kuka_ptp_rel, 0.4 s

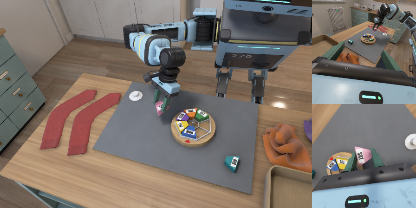R joints 143 66 -92 115 -99 100 86, 515 -380 922, 27 -24 -93, -64 -77 1, 41. L joints 72 55 6 137 -74 66 -7, 409 189 1072, 40 -88 -24, -91 -39 -12, 110. Torso joints 274. Base. Camera 1101 -201 1600, -64 -21 -74, -21 97 -9

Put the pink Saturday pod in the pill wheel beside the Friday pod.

R: PTP_REL {A1 -2.12, A2 -8.97, A3 2.70, A4 2.91, A5 1.96, A6 -7.39, A7 -10.95}
R: GRIP(36.2)
L: PTP_REL {A1 -0.36, A2 -0.08, A3 0.10, A4 0.04, A5 -0.08, A6 -0.02, A7 -0.16}
SET_torso({t1 1.2})
